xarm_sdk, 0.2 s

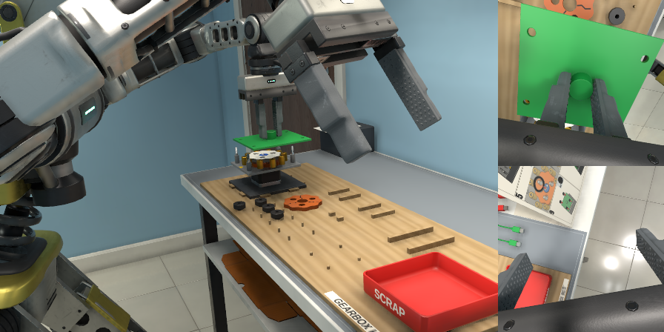R 470 -514 289, 37 -41 -83, -74 -67 0, 110. L 443 129 158, 0 -1 -100, -96 -29 0, 23. Base. Camera 328 -906 378, 6 96 -27, 99 -8 -8
right.set_servo_cartesian([470.1, -513.7, 288.5, 180.0, -33.6, -47.9])
right.set_gripper_position(850)
left.set_servo_cartesian([443.3, 129.5, 158.4, 179.9, -0.3, -73.4])
left.set_gripper_position(176)
base.move(0.0, 0.0, 0.0)

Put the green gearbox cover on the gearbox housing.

right.set_servo_cartesian([470.0, -513.6, 288.7, 180.0, -33.5, -47.8])
left.set_servo_cartesian([438.8, 188.8, 157.4, 179.9, 0.0, -73.4])
left.set_gripper_position(0)
